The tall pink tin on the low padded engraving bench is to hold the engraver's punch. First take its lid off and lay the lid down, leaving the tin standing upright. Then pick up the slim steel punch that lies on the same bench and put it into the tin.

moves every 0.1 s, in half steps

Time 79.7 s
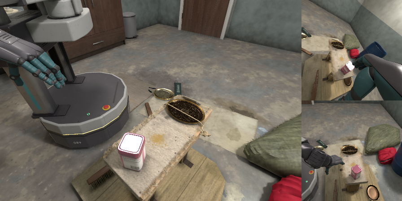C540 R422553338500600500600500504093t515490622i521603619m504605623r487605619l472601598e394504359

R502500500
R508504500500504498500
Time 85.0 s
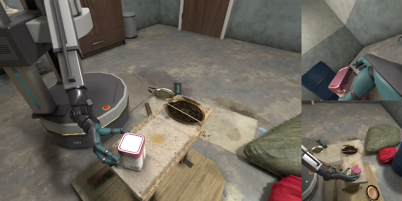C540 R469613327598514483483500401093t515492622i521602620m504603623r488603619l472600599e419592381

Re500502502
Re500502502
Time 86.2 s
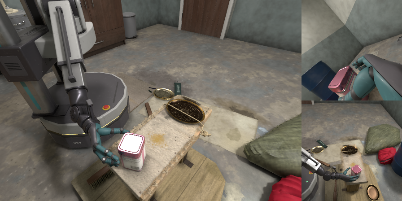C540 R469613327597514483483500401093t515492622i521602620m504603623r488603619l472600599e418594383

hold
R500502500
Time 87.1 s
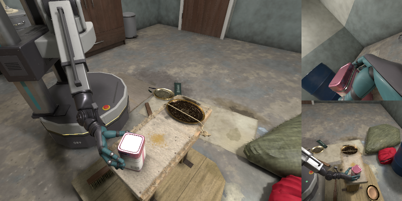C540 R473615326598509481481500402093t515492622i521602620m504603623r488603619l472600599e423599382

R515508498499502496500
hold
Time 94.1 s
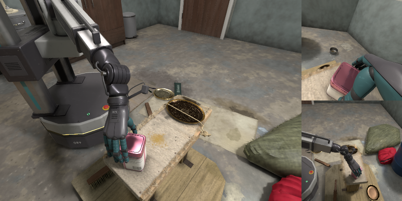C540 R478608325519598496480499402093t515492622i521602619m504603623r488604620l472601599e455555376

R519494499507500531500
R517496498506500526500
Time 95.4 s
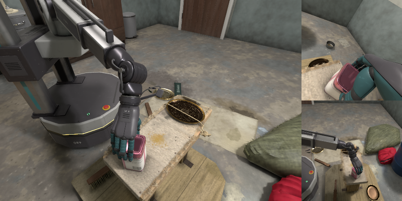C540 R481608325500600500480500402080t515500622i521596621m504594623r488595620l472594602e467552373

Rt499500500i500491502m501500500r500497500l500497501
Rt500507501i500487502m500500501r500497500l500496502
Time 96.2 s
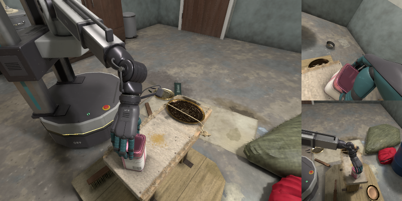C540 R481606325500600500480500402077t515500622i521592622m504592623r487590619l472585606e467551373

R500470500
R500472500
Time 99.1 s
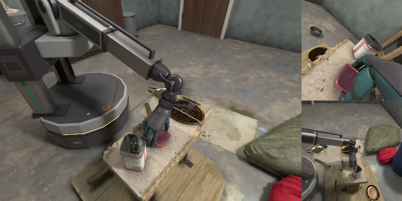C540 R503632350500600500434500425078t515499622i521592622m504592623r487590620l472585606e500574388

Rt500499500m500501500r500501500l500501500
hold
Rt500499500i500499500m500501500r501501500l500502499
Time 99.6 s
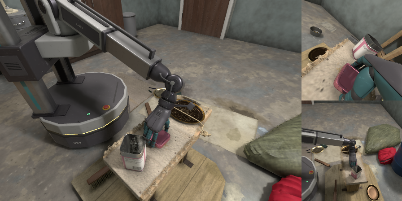C540 R503632350500600500434500425081t515498622i522594622m504593623r488591620l472586605e499574388

Rt500491499i500507498m500507500r500509500l500507497
Rm500505500l500507497
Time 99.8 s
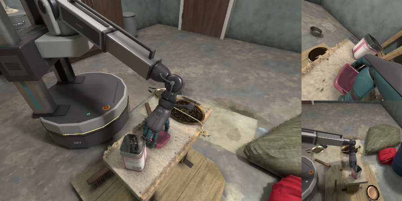C540 R503633350500600500434500425089t515494622i522598621m504597623r487596620l472590604e499574388

Rt500494499i500503499l500507497
R502492500t499500500i500499500l500506497
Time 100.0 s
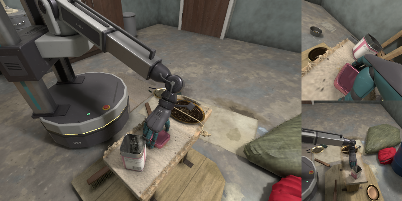C540 R503633350500600500434500425093t515489621i522601620m504599623r488600620l472594602e500574389

R502474500t500504501i500499500
R500454500t500512502i499496501m500498500l500502499
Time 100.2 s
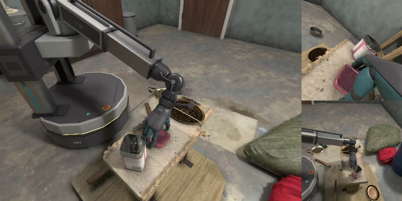C540 R503630350500600500434500425093t515490622i522599620m504600623r488601620l472598600e500572389

R500440500t501517502i499494501m500496500
R500442500t500501500i500502500m500501500
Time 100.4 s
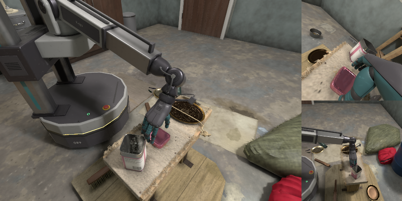C540 R503624350500600500434500425084t515499623i521597621m504598623r488601620l472598600e499567389

R500458502t500498499i500501500m500501500r500498500l500499501
R500478500t500493499i500503500m500503500r500500499l499500500
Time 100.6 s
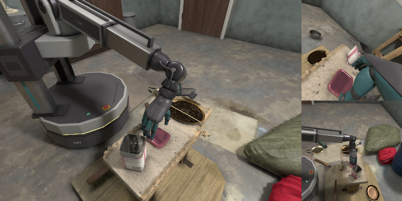C540 R503619350500600500434500425086t515498623i521599620m504599623r488600620l472598600e499562389

R502490500t500497499i500501500r500501500l499500500
Rr500501500l500501500
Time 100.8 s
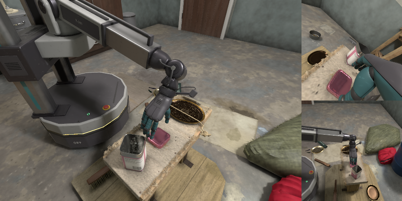C540 R503618350500600500434500425088t515496622i521599621m504600623r488600619l471598600e499561389

hold
hold
Rm500499500
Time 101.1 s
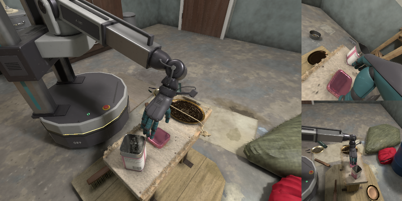C540 R503618350500600500434500425090t515495622i521600620m504600623r488601619l472599600e499561389

Rt500498500i499501500m500486500r500493501l500498501
Rt500497500i497503499m500463493r500470499l501484505
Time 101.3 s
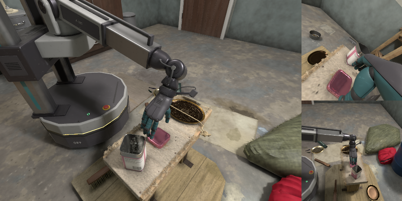C540 R503618350500600500434500425087t515495622i521600620m504593623r488597620l472598601e499561389

Rt500496500i495503498m501449480r501448485l505457501
Rt500496500m502452470r503442467l508441481
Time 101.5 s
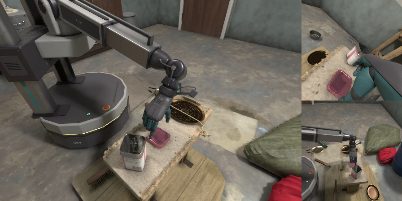C540 R503618350500600500434500425073t515492622i517602619m504558612r488561614l474571605e499561389

Ri497502499m502470471r504459460l509451468
Rr502481472l505475471
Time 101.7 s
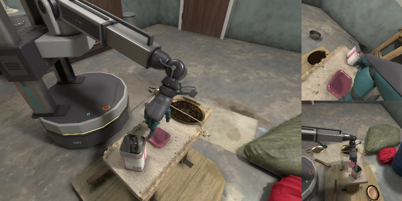C540 R503618350500600500434500425066t515490622i516603619m506539593r491534587l480536582e499561389

Rm501495490r501494487l503494487
Rr500499495l502499497
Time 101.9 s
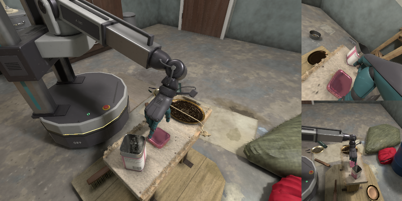C540 R503618350500600500434500425065t515490622i515603618m506537588r491532580l480534575e499561389

R506500510t500504500i500497501r500499497l502498496
R514498526499502498500t500507500i500494502
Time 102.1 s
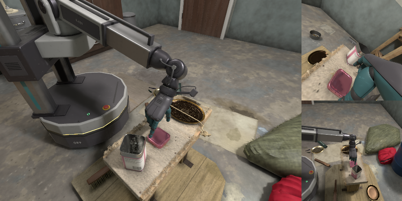C540 R504618352500600500434500425062t515492622i515602619m507536587r491532579l481533573e500561390

R522496545t500510500i500491503
R530496561499500498500t500511500i500490503
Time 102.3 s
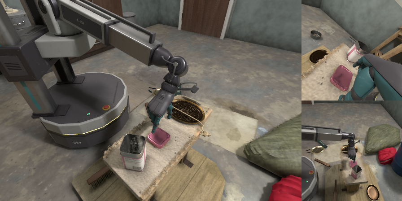C540 R506617357501600499434500425053t515498622i515597621m507536587r491531578l481532571e501561394

R534496569t500510497i500490498
R534498570498500500500t500512489i500489491
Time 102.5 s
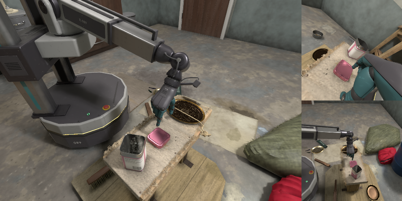C540 R510617365501600498434500425043t515505621i515590621m507536587r491531578l481532571e503561401

R536500571499500498500t500510487i500489486
R536500571499500498500t501509488i501490486
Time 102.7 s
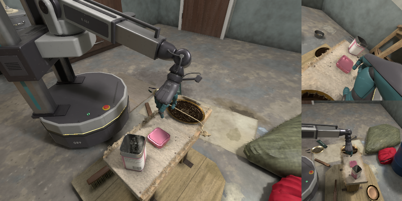C540 R514617373502600497434500425032t515512611i515582612m507536587r491531578l481532571e506561408

R534502570499500498500t501508492i501490491
R536504571499500498500t501509494i501490496
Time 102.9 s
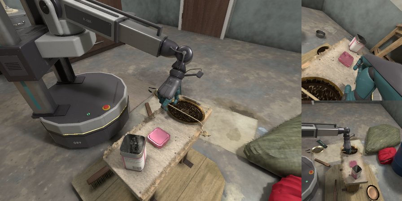C540 R517617380503600496434499425024t516517607i516576606m507536587r491531578l481532571e509561415

R536506569499500498500t501510496i501490499
R534508569499500498500t501511498i501494500
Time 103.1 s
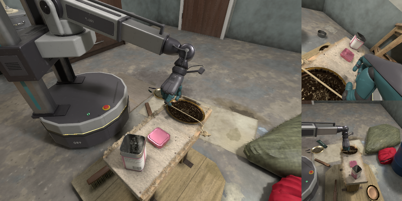C540 R521618388504600495434499425015t517523604i517570606m507536587r491531578l481532571e512561421

R534510570499500498500t501504499i501495499
R534512570499500496500t500503500i500496500
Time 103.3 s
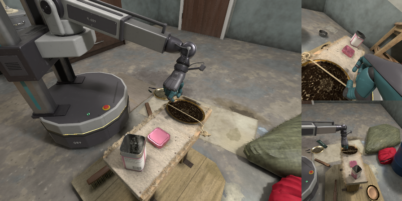C540 R525619396505600494434499425010t518527604i518568605m507536587r491531578l481532571e514562428

R534514569499500496500
R533516566499500498500t500502500i500498500
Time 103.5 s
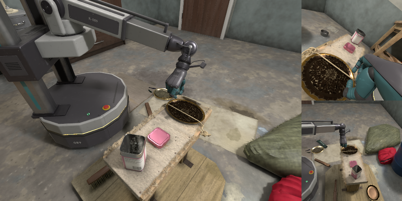C540 R529620403507600494434500425009t517527604i518566606m507536587r491531578l481532571e517563435

R534518569497500497500t500499499i500499499
R534518569t501502499i501496498m500500499r500500498l501500498
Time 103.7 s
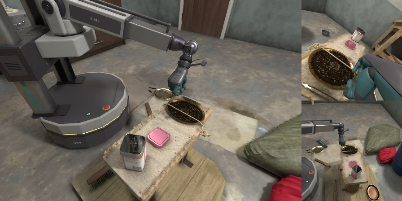C540 R532623411508599492434499425008t517527604i518566605m507536587r491531578l481532571e520565442

R535520567499500496500t501500500i500500499m500501500r501500500l501501500
R533520564499500496500t500501500i500499500
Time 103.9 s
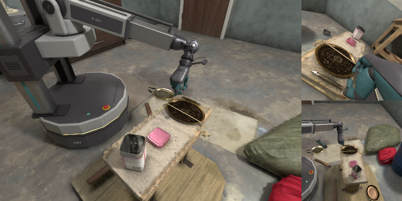C540 R536625418509599491434500425007t518528604i518564604m507536586r492531577l481532570e523567448

R527518554499500498500t500501501i500502501m500500501r500500501
R519514540i500501501
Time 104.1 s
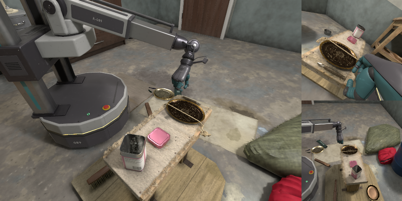C540 R539626423510599491434499425007t518529604i518565605m507536587r492531578l482533571e525569454

R511508523500500498500t500501500
R504502509
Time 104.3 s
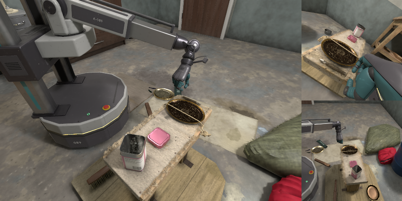C540 R539627425510599491433500425006t518529604i518565605m507536587r491531578l482533571e526570456

R501500502500500500500
hold
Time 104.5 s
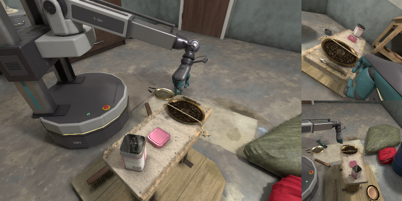C540 R539627425510599490433500425006t518530604i518566605m507536587r491531578l481533571e526570457

hold
R510508484
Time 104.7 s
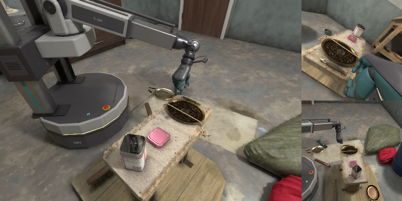C540 R540627425510599490434500425006t518530604i518566605m507536587r491531578l481533571e526570457

R521518468500498500500
R527526459
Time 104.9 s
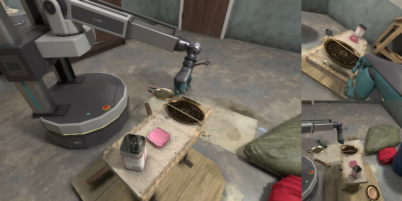C540 R542630421510599491434500425006t518530604i518566605m507536587r491531578l481533571e528572454

R527530459500498500500
R520530470
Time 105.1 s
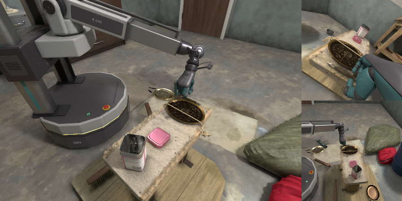C540 R545633417510599491434500425006t518530604i518566605m507536587r491531578l481533571e531575450

R510528484
R503526495
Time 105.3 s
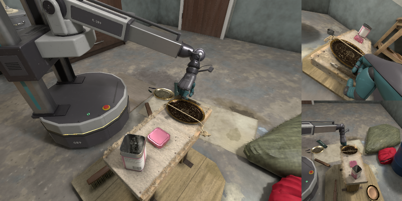C540 R546636416510599491434500424006t518530604i518565605m507536587r491531578l481533571e533577448

R500522498
R498514500
